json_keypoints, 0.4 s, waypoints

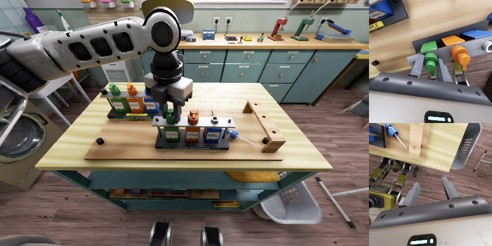R 350 -349 244, 1 0 -100, 51 -86 0, 56. L 388 69 145, 0 1 -100, -43 -91 -1, 33. Base. Head 5 46. Camera 120 6 396, 69 6 -72, 8 -100 0
{"right": {"points": [349.2, -348.9, 364.1, 330.4, -316.1, 244.1, 369.1, -381.1, 244.1]}, "left": {"points": [387.8, 67.7, 264.9, 376.6, 44.7, 144.7, 399.0, 92.4, 145.0]}, "base": [0.0, 0.0, 0.000], "head": [0.082, 0.800]}

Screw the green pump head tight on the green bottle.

{"right": {"points": [349.5, -348.8, 364.2, 330.7, -316.0, 244.2, 369.4, -381.0, 244.2]}, "left": {"points": [387.7, 68.5, 264.8, 371.1, 34.3, 144.8, 404.4, 102.2, 144.7]}, "base": [-0.1, 0.0, 0.000]}
